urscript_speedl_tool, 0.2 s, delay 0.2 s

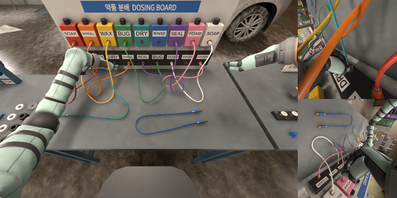R 309 252 338, 1 60 80, -95 27 -19, 0, tips 15 31 90, 15 47 91, 6 37 62. L -214 409 538, 1 53 85, -94 -29 19, 5, tips 16 -39 102, 15 -57 94, 3 -56 108. Base. Head 0 45. Camera 1327, 0 81 58, 100 0 0

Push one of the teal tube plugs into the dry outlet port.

speedl(in_tool([0.000, 0.000, -0.002, 0.00, 0.00, 0.00]), a=5) # right
rq_move(255) # right
set_thumb([0.000, 0.000, 0.000]) # right
set_index([0.000, 0.000, 0.000]) # right
set_middle([0.000, 0.000, 0.000]) # right
speedl(in_tool([0.000, 0.000, -0.003, 0.00, 0.00, 0.00]), a=5) # left
rq_move(179) # left
set_thumb([-0.002, 0.161, 0.035]) # left
set_index([0.000, 0.000, 0.000]) # left
set_middle([0.000, 0.000, 0.000]) # left
set_base([-0.002, 0.000, 0.00])
set_head([0.00, 0.00])
